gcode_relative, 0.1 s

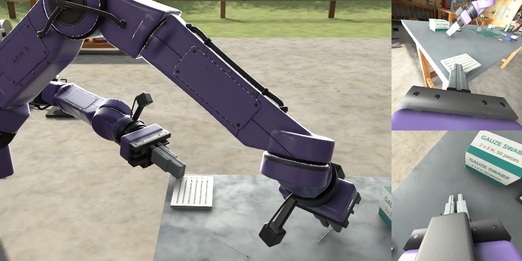R 424 -700 22, 64 4 -77, 6 -100 0, 9. L 352 -408 22, 7 -97 -23, -100 -7 -1, 0. Camera -102 -956 411, 62 68 -40, 74 -68 -1

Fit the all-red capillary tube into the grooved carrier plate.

T1 G91 G1 X0.7 Y0.0 Z-1.4 A0.0 B0.0 C0.0 S9.3
